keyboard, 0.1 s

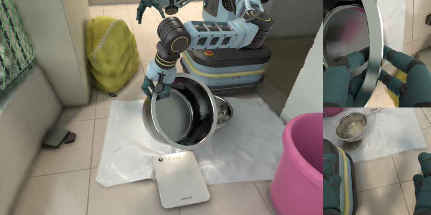R -56 323 1188, 15 65 -75, -97 24 1, 112, tips 19 -66 131, 19 66 131, -19 66 131, -19 -66 131. L -21 393 577, -23 94 25, -96 -26 9, 0, tips 19 7 130, 19 -6 130, -19 -10 132, -19 2 128. Camera 713, 0 62 79, 100 -1 0

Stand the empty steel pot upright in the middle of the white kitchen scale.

L> a1 f7 s4 k3 e3 l1
